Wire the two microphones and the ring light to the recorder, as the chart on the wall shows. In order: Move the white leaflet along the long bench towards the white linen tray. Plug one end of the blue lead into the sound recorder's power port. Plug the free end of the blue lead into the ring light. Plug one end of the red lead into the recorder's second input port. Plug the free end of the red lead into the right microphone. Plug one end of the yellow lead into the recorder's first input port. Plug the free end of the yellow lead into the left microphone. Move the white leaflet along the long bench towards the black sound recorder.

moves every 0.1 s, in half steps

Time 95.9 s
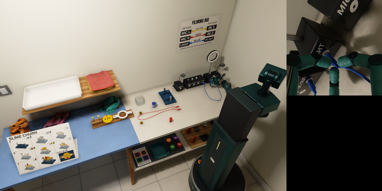C543 R683837668474567570523574437013t500486637i514508637m488507637e701811551

Rt500504500i495497500m501500500
Rt500504500i495497500m499500500
Rt500505500i495497499
Rt500505500i494497499
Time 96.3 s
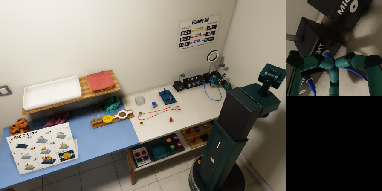C543 R683837668474567570523575437005t500491637i509505638m488507637e701811551

Rt500499500i495497499
Rt500502498i495497496m505497497
Rt500504496i492496493m509495494
hold
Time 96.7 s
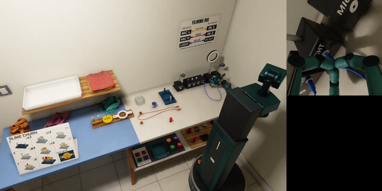C543 R683837668474567570523575437004t500492636i508504638m487507638e701811551

Rt500503498i494497495m507496495
Rt500504498i493496494m509495494
Rt500505497i492495493m510494493
R498498501
Ri491495492
R500496503t500505497m511494492
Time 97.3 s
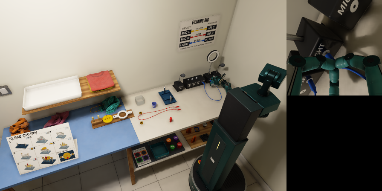C543 R683837668474567570523574437003t500494635i508505638m488507638e701811551

R498496504t500505497i490494492
R498498507t500506496i489493491m512493491
R496498508
R496498511
